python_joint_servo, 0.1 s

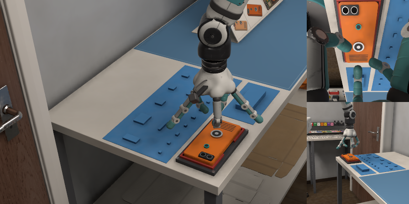R joints -32 36 118 0 26 76, 441 243 98, 0 0 -100, 73 -69 0, 43, tips 0 -30 133, 113 -37 129, 17 24 132, -17 23 132, -108 -35 133. Torso joints 818. Base. Camera -211 1067 874, 60 -57 -57, -72 -69 -6
arm.servo_j([-0.566, 0.624, 2.065, 0.001, 0.446, 1.325])
arm.gripper.move(0.043)
arm.move_thumb(0.000, -0.030, 0.133)
arm.move_index(0.113, -0.037, 0.129)
arm.move_middle(0.017, 0.024, 0.132)
arm.move_ring(-0.017, 0.023, 0.132)
arm.move_little(-0.108, -0.035, 0.133)
torso.move(0.818)
base.move(0.000, 0.000, 0.000)

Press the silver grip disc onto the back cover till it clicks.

arm.servo_j([-0.601, 0.582, 2.048, 0.003, 0.509, 1.357])
arm.gripper.move(0.048)
arm.move_thumb(0.000, -0.032, 0.133)
arm.move_index(0.112, -0.037, 0.130)
arm.move_middle(0.019, 0.025, 0.132)
arm.move_ring(-0.019, 0.026, 0.132)
arm.move_little(-0.112, -0.036, 0.130)
